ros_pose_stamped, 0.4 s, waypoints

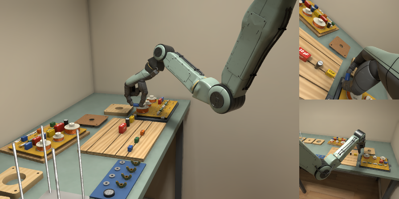R 628 -209 89, 4 -9 -100, 100 10 3, 12, tips 19 34 149, 21 77 150, 9 53 81, -13 49 72. Camera 57 906 503, 39 -87 -30, -91 -41 -1
pose: {position: {x: 0.6283, y: -0.2092, z: 0.0894}, orientation: {x: 0.672, y: 0.739, z: -0.020, w: 0.042}}
gripper: {position: 0.0118}
thumb: {thumb_x: 0.0191, thumb_y: 0.0341, thumb_z: 0.1487}
index: {index_x: 0.0206, index_y: 0.0767, index_z: 0.1497}
middle: {middle_x: 0.0086, middle_y: 0.0532, middle_z: 0.0812}
ring: {ring_x: -0.0135, ring_y: 0.0494, ring_z: 0.0722}

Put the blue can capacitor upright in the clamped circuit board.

pose: {position: {x: 0.6439, y: -0.1567, z: 0.0889}, orientation: {x: 0.485, y: 0.873, z: -0.010, w: 0.045}}
gripper: {position: 0.0000}
thumb: {thumb_x: 0.0193, thumb_y: 0.0375, thumb_z: 0.1481}
index: {index_x: 0.0211, index_y: 0.0731, index_z: 0.1489}
middle: {middle_x: 0.0086, middle_y: 0.0533, middle_z: 0.0808}
ring: {ring_x: -0.0135, ring_y: 0.0499, ring_z: 0.0717}
